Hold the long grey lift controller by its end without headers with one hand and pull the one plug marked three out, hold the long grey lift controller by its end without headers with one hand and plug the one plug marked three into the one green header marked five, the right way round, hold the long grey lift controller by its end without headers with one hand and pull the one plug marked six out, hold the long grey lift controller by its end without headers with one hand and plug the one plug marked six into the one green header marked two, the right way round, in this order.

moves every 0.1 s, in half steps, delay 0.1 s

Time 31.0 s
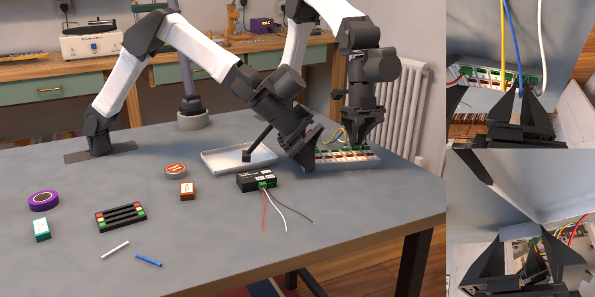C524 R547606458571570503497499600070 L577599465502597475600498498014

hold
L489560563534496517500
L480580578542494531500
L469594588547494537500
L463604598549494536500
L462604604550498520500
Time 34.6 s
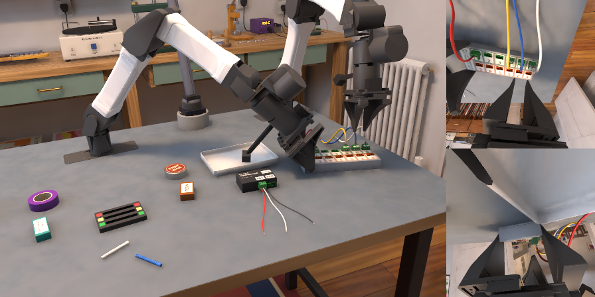C524 R547606458571570503497499600070 L580587461502596472600498499021

L517552509498502502500
L501554508499504504500
L497538508
L500516498
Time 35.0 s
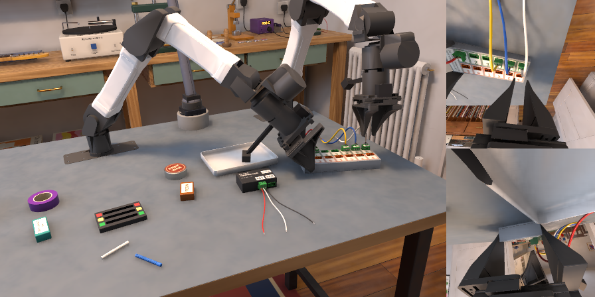C524 R547606458571570503497499600070 L583594464501597475600499500021

L501506494494502501500
L501502496496502501500
L501500496
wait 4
L503512494493502503500
L505524495491502503500
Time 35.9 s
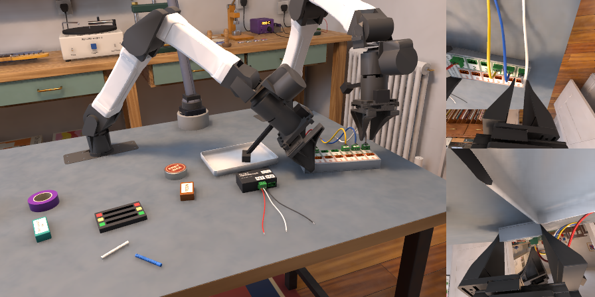C524 R547606458571570503497499600070 L583595464501597475600499499021

L505532495
L504530499
L503520496494502501500
L503512494494502501494
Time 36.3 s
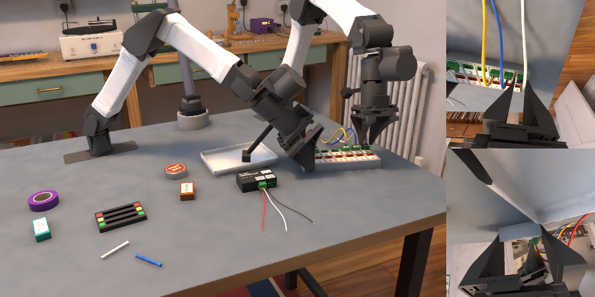C524 R547606458571570503497499600070 L583599465500597474600499500021

L503510496
hold
hold
L502506498
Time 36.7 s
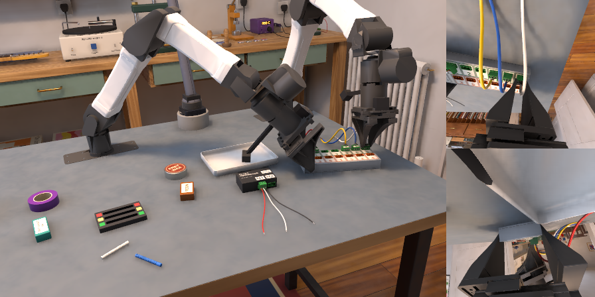C524 R547606458571570503497499600070 L583600464501596474600499500015

L502512502498502502500
L501518508500502502500
L501520508
L499516506499502504485
hold
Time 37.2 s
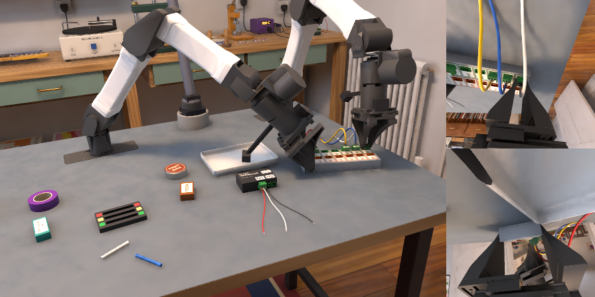C524 R547606458571570503497499600070 L583601465500596474600499500015

L499512504500502502500
L502510502
L502508500498502502500
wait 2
R364652530516504569500 L499488492493504517500
R337674534520506580500 L501470482487506530500
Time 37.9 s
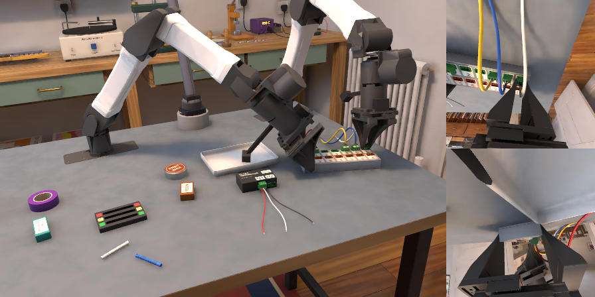C524 R547606458571570503497499600070 L583601465500596473600500500014

R333680536520506582500 L518460472485502520500
R333678536 L536452461482498499500
L534448461481494465500
L524446463478492442500
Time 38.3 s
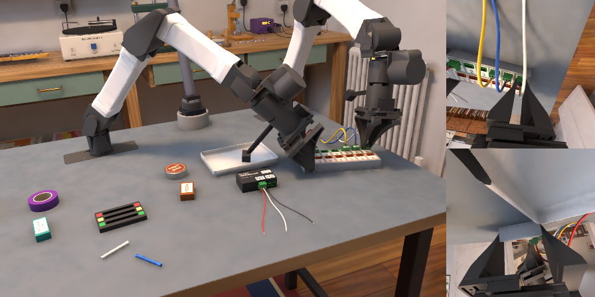C524 R547607458571571503497499600070 L584600464492596473600508499014

L505450468481498451500
L491456476481504477500
L493456477483504520500
L502454476483504546500
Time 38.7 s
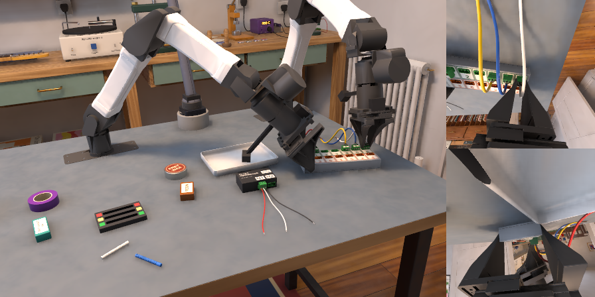C524 R547607458571571503497499600070 L583600464505596473600494498014

L521454469481502536500
L538460461483498508500
L536462461480494469500
L528458462480492442500
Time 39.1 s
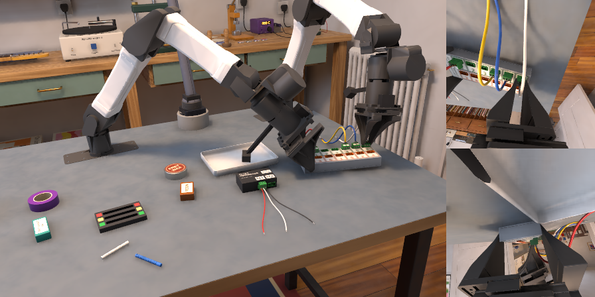C524 R547607457571571503497499600070 L584598464493596473600508499014

L506462471481498453500
L493466481483502477500
L494466483483504518500
L503464480485504546500
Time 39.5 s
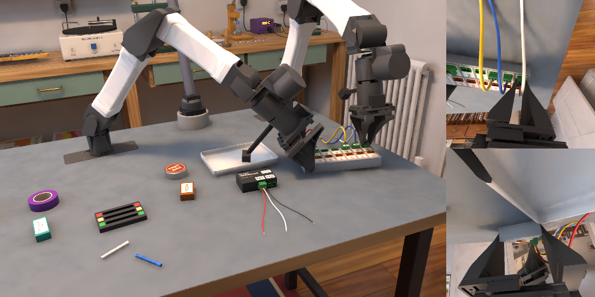C524 R547607457571571503497499600070 L583598464505596473600494498014

L520464475483502536500
L537466467485498508500
L536464465483494467500
L529462466480492442500
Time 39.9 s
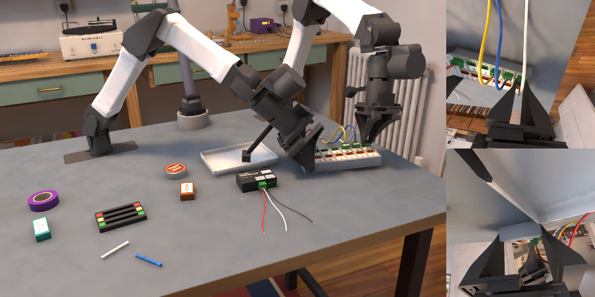C524 R547607457571571503497499600070 L584598464492596472600508499014

L508466473483496451500
L493470481485502478500
L494470483487504518500
L501468480485504546500
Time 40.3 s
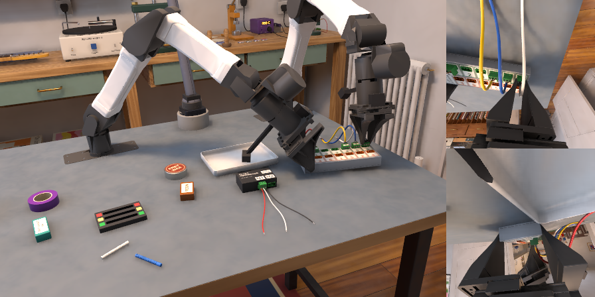C524 R547607457571571503497499600070 L583598464505596472600494498014

L522468473485502536500
R335678538 L540468465485498508500
L538464465483494467500
L529460466482492443500
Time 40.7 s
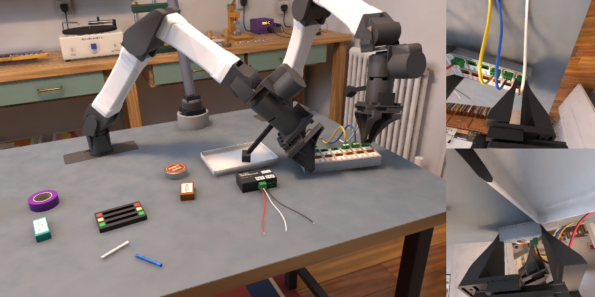C524 R547607457571571503497499600070 L584597464492596472600508499014

L508464473483496451500
L492468483485502476500
L494468483485504516500
L503466480485504544500
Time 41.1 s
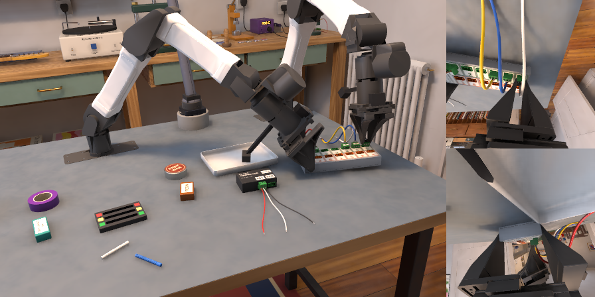C524 R547607457571571503497499600070 L583597464505596472600494498014

L522466473485500536500
L538468465484498510500
L536466463483494467500
L528462464481492440500
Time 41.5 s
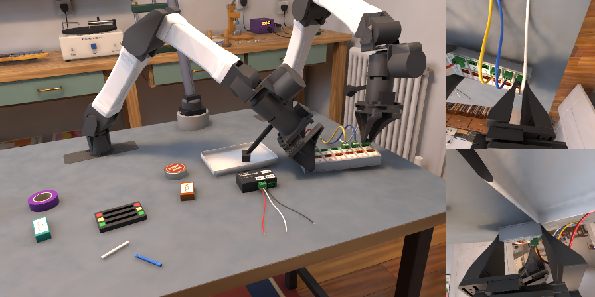C524 R547607457571571503497499600070 L584597464492596472600508500014

L511464469482496447500
L501468478482500469500
L503472480486502502500
L507474481487504522500
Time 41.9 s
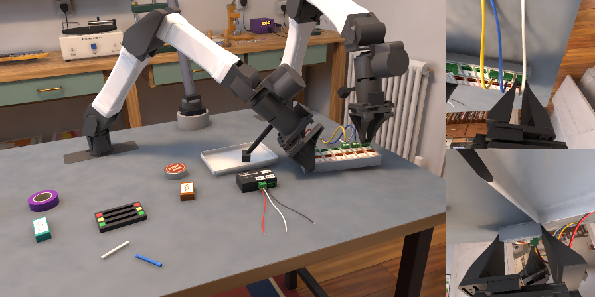C524 R547607457571571502497499600070 L583597464507596472600492499014

L511474477487502522500
L514474476488502514500
L514474476
R341674537521504578500
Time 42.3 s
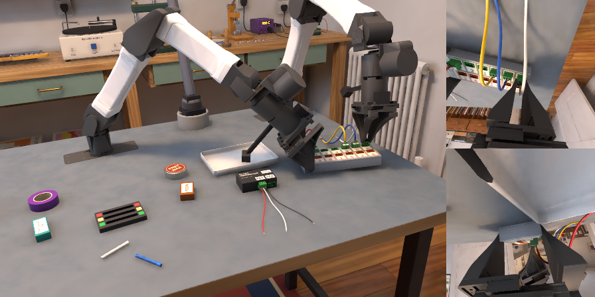C524 R547607457571571502497499600070 L583597464499596471600501500014

R366652533518504567500
R391630526516504557500
R397624525514504555500
R397624525
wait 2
R366650533518504567500 L510474475488504512500
R342672541520504580500 L510474475489504523500
R336676542522504582500 L525474469486502514500
L538472465485498494500
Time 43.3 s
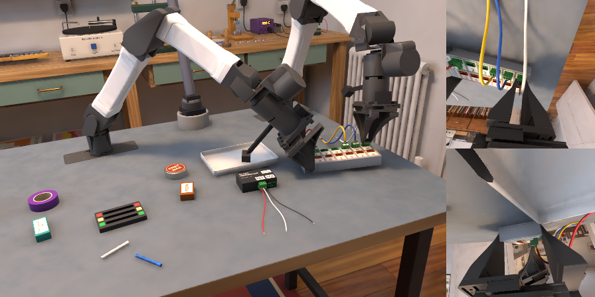C524 R547607457571571502497499600070 L583597464493596471600507500014

L536468463484494461500
L525466465483492441500
L506468473483498449500
L493472481485504476500
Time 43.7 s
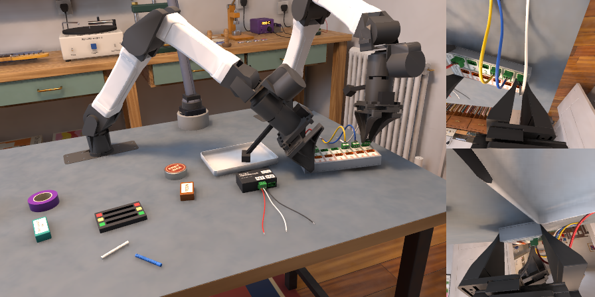C524 R547607457570571502497499600070 L583597464500596472600500499014

L494472483487504518500
L501470482487504547500
L520470475484502538500
L537470467484498510500
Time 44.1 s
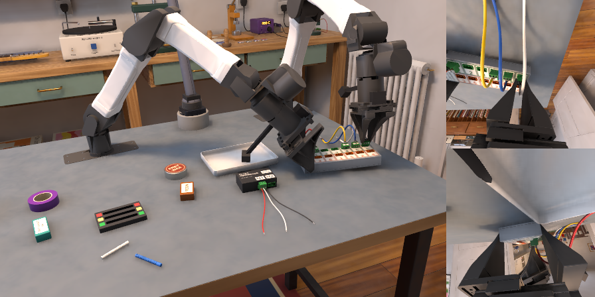C524 R547607457570571502497499600070 L583596464498596471600502500014

L535468467483496467500
L527464468483494441500
L508470475485498449500
L496474483487504476500
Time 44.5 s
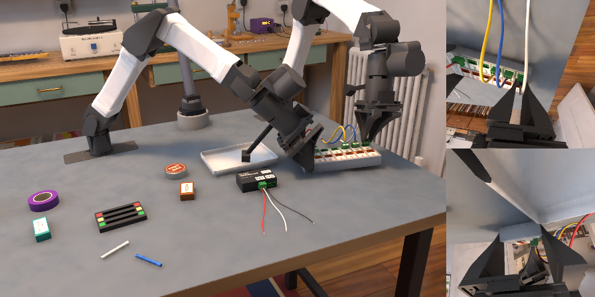C524 R547607457570571502497499600070 L583596464500596471600500499014

L496474485487504518500
L505474482487504545500
L524474473486502536500
L541476466487498508500
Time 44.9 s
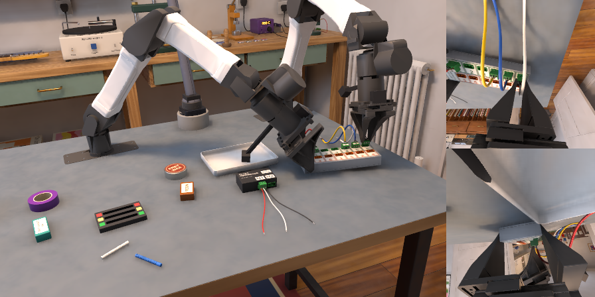C524 R547607457570571502497499600070 L583596464497595470600503499014

L531482466488496470500
L505494482494494448500
L482500495498498457500
L469496505499502480500
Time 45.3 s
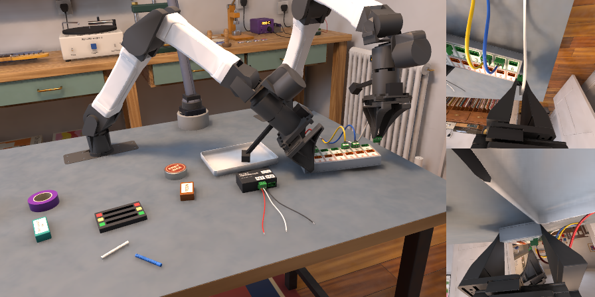C524 R546607457570571502497499600070 L587595461504594467600496500014

L488484502497502508500
L507482497494502523500
L515482496494500523500
L515484492496500516500
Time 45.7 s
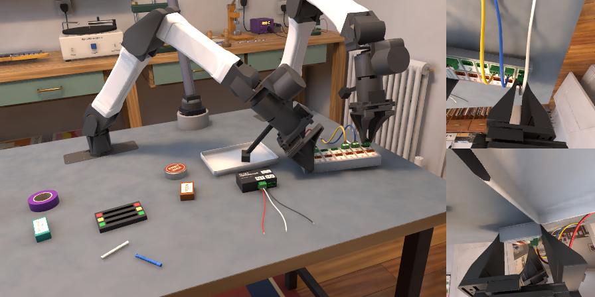C524 R546607457570571502497499600070 L584595462504595468600496499014

L505496493
R344668542521504578500
R367646537519504565500
R390622530516504555500
